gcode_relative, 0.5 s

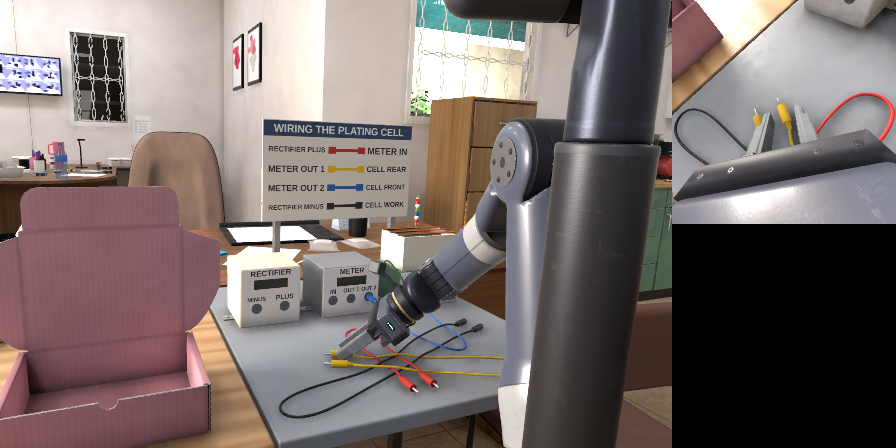R 498 51 17, 37 65 -67, 86 -52 -2, 31. Base. Camera -258 402 396, 90 -39 -18, -39 -92 3

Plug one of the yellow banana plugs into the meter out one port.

G91 G1 X-0.2 Y-0.6 Z0.3 A-0.1 B-0.2 C0.0 S0.0
